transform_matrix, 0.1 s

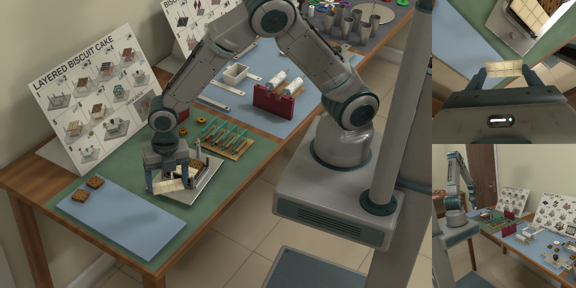R 436 280 911, 0 1 -100, -74 -67 0, 81. Base. Camera -145 1244 1982, 32 -70 -64, -91 -42 1
matrix: 0.672 -0.741 0.000 0.436 -0.741 -0.672 0.006 0.280 -0.004 -0.004 -1.000 0.911; gripper: 0.081
base: 0.000 0.000 0.000

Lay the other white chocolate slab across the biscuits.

matrix: 0.420 -0.907 -0.001 0.441 -0.907 -0.420 0.003 0.229 -0.003 0.000 -1.000 0.931; gripper: 0.076
